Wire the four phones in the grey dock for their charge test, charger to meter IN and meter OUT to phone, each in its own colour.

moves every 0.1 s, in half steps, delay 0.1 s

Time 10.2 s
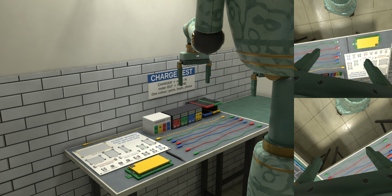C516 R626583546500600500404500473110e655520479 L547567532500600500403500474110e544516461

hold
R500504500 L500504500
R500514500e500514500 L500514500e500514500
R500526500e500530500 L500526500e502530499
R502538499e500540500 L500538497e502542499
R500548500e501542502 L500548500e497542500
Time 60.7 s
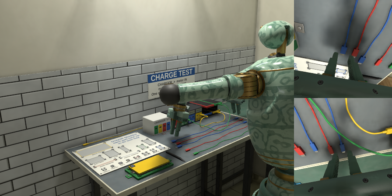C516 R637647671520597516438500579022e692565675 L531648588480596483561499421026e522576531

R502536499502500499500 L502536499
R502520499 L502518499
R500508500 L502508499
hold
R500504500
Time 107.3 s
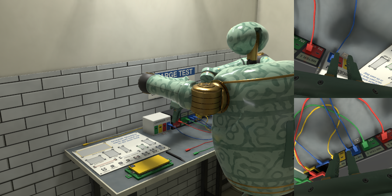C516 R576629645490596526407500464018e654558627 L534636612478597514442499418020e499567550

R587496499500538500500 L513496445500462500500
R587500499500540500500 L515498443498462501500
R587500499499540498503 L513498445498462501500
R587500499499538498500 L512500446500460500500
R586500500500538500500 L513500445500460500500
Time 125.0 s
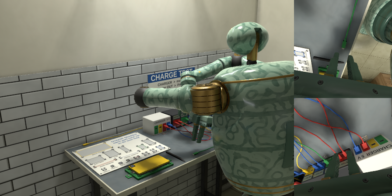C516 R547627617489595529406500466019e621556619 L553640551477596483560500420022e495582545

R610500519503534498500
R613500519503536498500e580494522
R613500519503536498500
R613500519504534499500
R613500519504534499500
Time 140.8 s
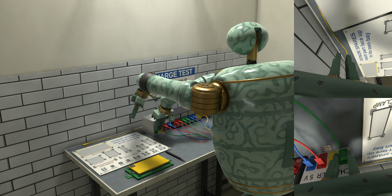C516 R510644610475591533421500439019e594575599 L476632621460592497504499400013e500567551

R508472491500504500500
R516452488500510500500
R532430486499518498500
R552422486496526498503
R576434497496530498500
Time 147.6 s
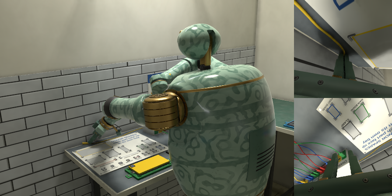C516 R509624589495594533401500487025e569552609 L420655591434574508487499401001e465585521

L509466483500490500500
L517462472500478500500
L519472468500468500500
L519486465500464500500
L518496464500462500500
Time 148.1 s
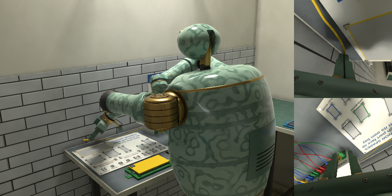C516 R509624589495594533401500488025e569552609 L423648586433574499501499400001e462578520

L518498464500462500500
L519498463500460500500
L519500463500460500500
L518504464499462498500
L517508467499464498500
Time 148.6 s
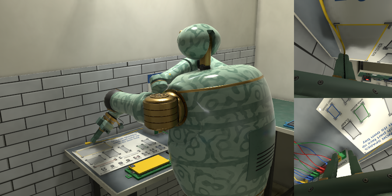C516 R509624589495594533401500488025e569552609 L427647576438574475536500407001e466579523

L515518473498470501500
L509526483498478501500
L506522491500488500500
L502512496500496500512
hold
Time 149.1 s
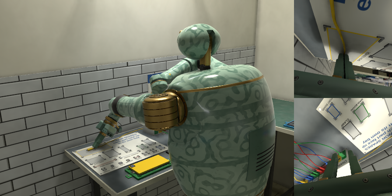C516 R509624589495594533401500488025e569552609 L430652570446574461558499418001e473586525

hold
hold
L500496500
L499480498503500498500
L498462497507500492507
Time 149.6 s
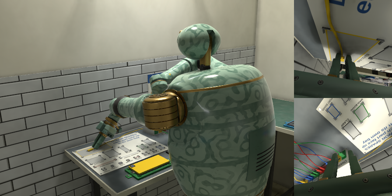C516 R509624589495594533401500487025e569552609 L430653570446574460558499418013e474586526

L488448491514498482500
L483442485518498474500
L483448485517498477500
L486462488514500482500e451474459
L492480493
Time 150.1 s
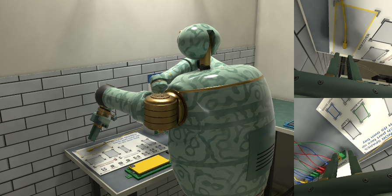C516 R509624589495594533401500487025e569552609 L427640568458586469558499419020e457571516

L495494496503500498503
hold
hold
hold
hold
L502512499499494498500
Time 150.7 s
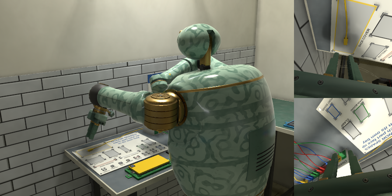C516 R509624589495594533401500488025e569552609 L426638567462588472558500419023e453570513

L502528496497488500500
L502550496498480501500
L502562499500476500500
L502556499500484500500
L502540499
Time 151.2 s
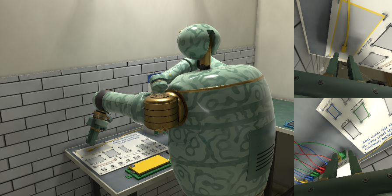C516 R509624589495594533401500488025e569552609 L426646567466588467567498426023e459578518

L502522499
L502510499
L500504500500500500500
hold
hold
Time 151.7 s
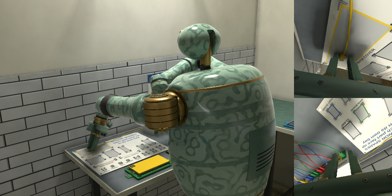C516 R509624589495594533401500487025e569552609 L426653567467588466571499429023e462583519

L500504500500500500478
hold
hold
hold
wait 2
L503488498
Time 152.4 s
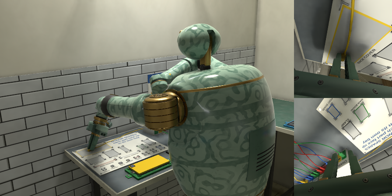C516 R509624589495594533401500488025e569552609 L426653567467588465571499429011e462583519

L504468495
L501436479500498500500
L506420458499496498500
L508426431500494497500
L511442409499492498500
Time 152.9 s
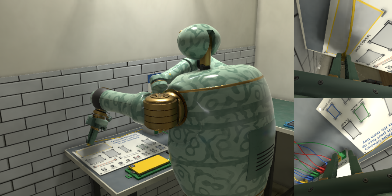C516 R509624589495594533401500488025e569552609 L427642563467588465571499430011e453572513

L511456396499490498500
R499500498 L513464395499490498500
R487504493 L512470397499492498500e458474409
R468510484503500500497 L512474403497492500500e466480410
R438520472504498499500 L511478409497492500500
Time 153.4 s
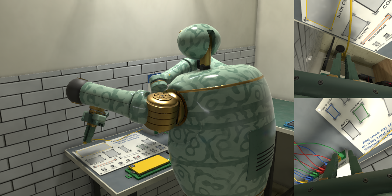C516 R508624588495594533401500488025e568552609 L429631537470588464576499435011e437560488

R417528463506498501500 L510480414499492498500
R406530459504498502500 L510484417499494498500
R404530463504498502497 L511488416499494498500
R406526489507496502500 L510492417498494501500
R411520518507496502500 L510498417498492501500
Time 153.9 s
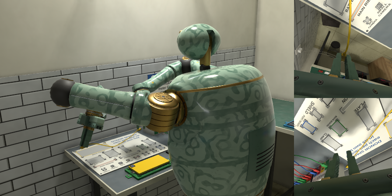C516 R486631580495593537401501486019e546558597 L431626514473588462580498439011e432556468

R420514553505498504500 L510504417499494498500
R425508577505498504497 L510506417499494498500
R431506588507496502500 L509510420497494500500
R436504584 L510512427498494501500
R451504565504498502500 L509510446500496500500
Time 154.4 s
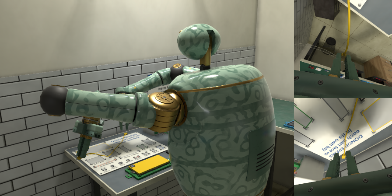C516 R464635595494591542401501484016e536565587 L433627492475588460583498444011e431557447

R468502544504498502500 L505504464
R485498524 L504500482
R496498508
hold
L500500500500498500500
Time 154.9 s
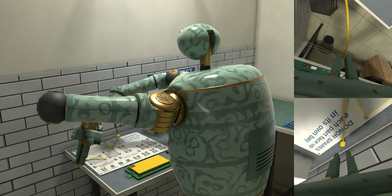C516 R457636605493590543401500483016e531570581 L434629484476588459584498446011e433559438

hold
L500498500500500500500
L503498500
hold
hold
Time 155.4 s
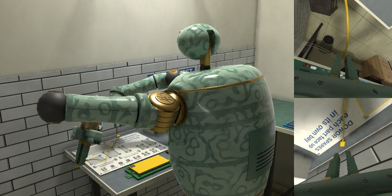C516 R457636605493590544401500483016e531570581 L434629484476588459584498446011e433559438

hold
R496514498500496500500
R492534496500492500500
R489556496501488502500
R488568497501486502500
R492556499
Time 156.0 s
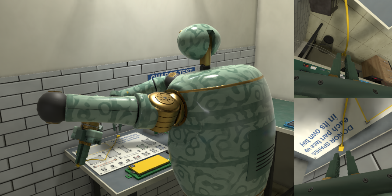C516 R455643604490590543403500478016e531575580 L434629484476588459584498446011e433559438

R496536501
R498518501
R500508500
hold
L500500500
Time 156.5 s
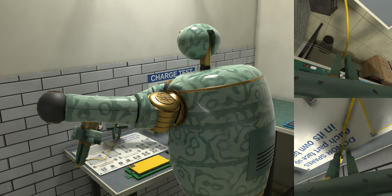C516 R454652604488589543403500474016e529582576 L434629484476588459584498446011e433559438

R500502500500500500483
hold
hold
hold
hold
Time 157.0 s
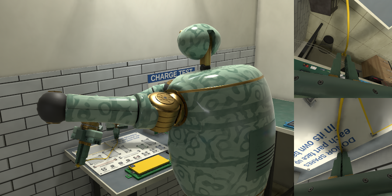C516 R454652604488589543403500474001e529582576 L434629484476588459584498446011e433559438

hold
hold
R503488498
R508476491
R525466471e523464543
R544468449
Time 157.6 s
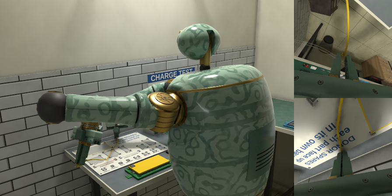C516 R454650604488589543403500474001e530579578 L434629484476588459584498446011e433559438

R553486437
R551508438
R534524459
R514528482
R505522494
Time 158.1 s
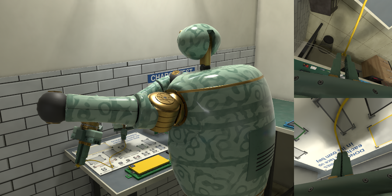C516 R465649590488589543403500474001e536573587 L434629484476588459584498446011e433559438

R502512496500500500512
R502504499
hold
hold
R500496500
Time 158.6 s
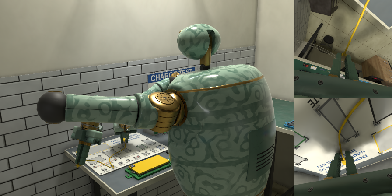C516 R466652589488589543403500474013e535575587 L434629484476588459584498446011e433559438

R500482500500502500500
R500464503500506500510
R498446514503518500500
R494436525504528502508
R491446524503526500500
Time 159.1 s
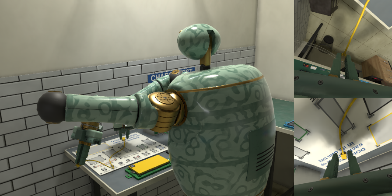C516 R466645590491589545402500480023e535570586 L434629484476588459584498446011e433559438

R495464519503518500500
R497482512
hold
hold
hold
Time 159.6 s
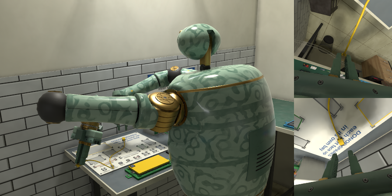C516 R464637595497588547400499494026e533566584 L434629484476588459584498446011e433559439

hold
R504512505500498500500
R503528510500494500500
R501550512499490498500
R503564510499488498500
R502556506500492500500
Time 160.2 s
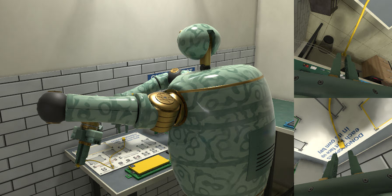C516 R464643596495588547401500490026e534570585 L434629484476588459584498446011e433559438

R501538502
R502520499
R500508500
hold
hold
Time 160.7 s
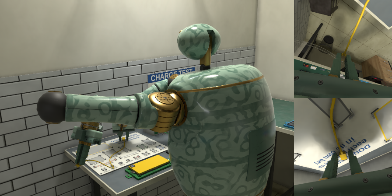C516 R464652597494588547401500486026e534576584 L434629484476588459584498446011e433559438

hold
R500502500500500500474
hold
hold
hold
hold
